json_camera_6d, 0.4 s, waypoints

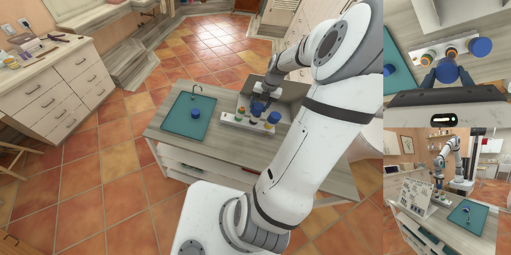R 329 -101 705, 0 59 81, 88 38 -28, 55. Camera 1551, 0 -58 -81
{"arm": {"position": [0.329, -0.101, 0.705], "rotation": [0.468, -0.712, 0.524, 0.884, 0.377, -0.277], "gripper": 0.055}}

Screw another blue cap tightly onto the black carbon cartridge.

{"arm": {"position": [0.356, -0.094, 0.741], "rotation": [0.506, -0.698, 0.507, 0.863, 0.411, -0.295], "gripper": 0.050}}
